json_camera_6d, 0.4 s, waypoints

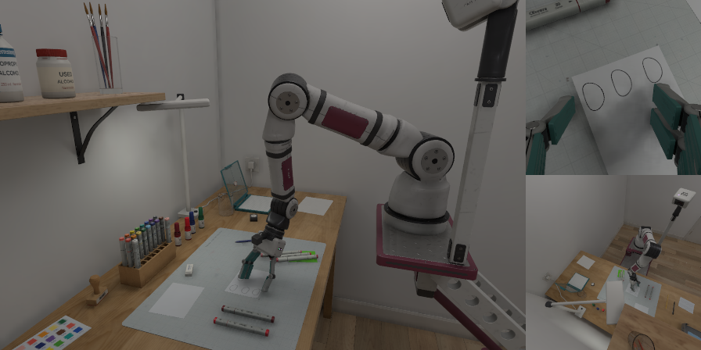R -24 324 1023, -37 93 -5, -74 -26 63, 76. Camera 1384, 0 -96 -29
{"arm": {"position": [-0.024, 0.324, 1.023], "rotation": [-0.567, -0.269, -0.778, -0.736, -0.259, 0.626], "gripper": 0.076}}

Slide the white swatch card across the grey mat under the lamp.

{"arm": {"position": [-0.024, 0.326, 1.024], "rotation": [-0.577, -0.267, -0.772, -0.730, -0.255, 0.634], "gripper": 0.076}}
